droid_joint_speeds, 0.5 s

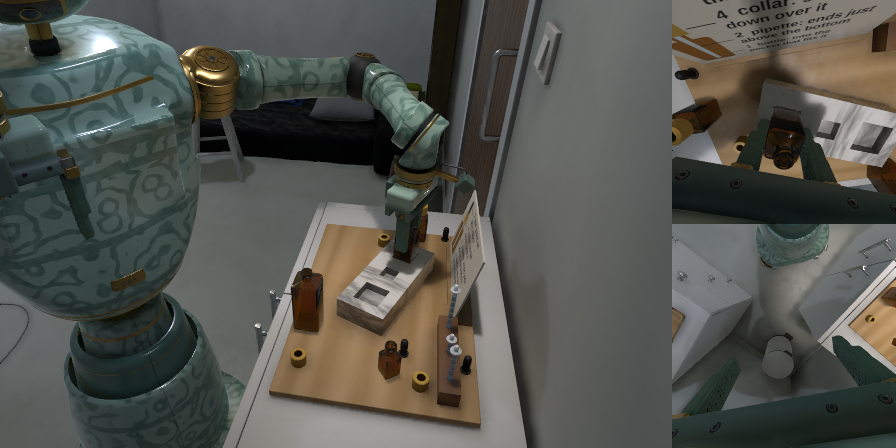R joints 137 37 -94 115 -95 115 -140, 390 -131 314, 0 0 -100, 0 100 0, 110. L joints 75 78 -65 111 120 -110 -98, 438 416 91, 0 -1 -100, 28 -96 1, 35. Torso joints 252. Base. Camera 881 -142 600, -62 54 -56, 66 76 0

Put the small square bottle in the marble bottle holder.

[0.00, 0.00, 0.00, 0.00, 0.00, 0.00, 0.00, 0.00, 0.06, 0.00, 0.02, 0.01, 0.08, -0.09, 0.05, 0.57, 0.000, 0.000, 0.000, 0.000]
